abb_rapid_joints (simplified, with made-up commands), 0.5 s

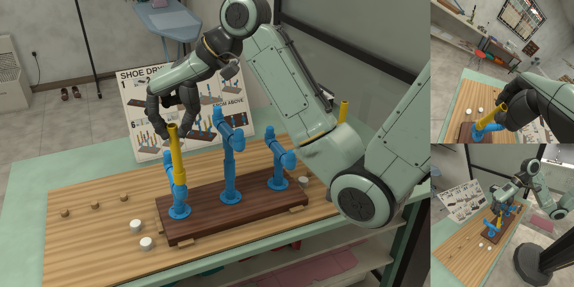R joints -17 12 126 23 -100 -24, 517 236 323, 8 7 -99, 59 80 10, 12, tips 20 40 148, 31 70 150, 8 71 150, -14 52 68. Torso joints 825. Base. Camera -80 436 695, 75 -37 -55, -47 -88 -6
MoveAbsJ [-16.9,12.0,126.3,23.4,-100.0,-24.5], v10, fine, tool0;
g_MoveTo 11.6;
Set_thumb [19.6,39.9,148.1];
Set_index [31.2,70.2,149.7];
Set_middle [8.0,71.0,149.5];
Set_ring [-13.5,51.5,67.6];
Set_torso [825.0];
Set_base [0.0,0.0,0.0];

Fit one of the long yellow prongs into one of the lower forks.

MoveAbsJ [-17.0,9.9,124.5,23.1,-96.5,-26.0], v50, fine, tool0;
g_MoveTo 0.0;
Set_thumb [21.6,57.9,142.1];
Set_index [29.1,60.8,146.4];
Set_middle [7.4,62.8,146.2];
Set_ring [-13.5,51.6,67.6];
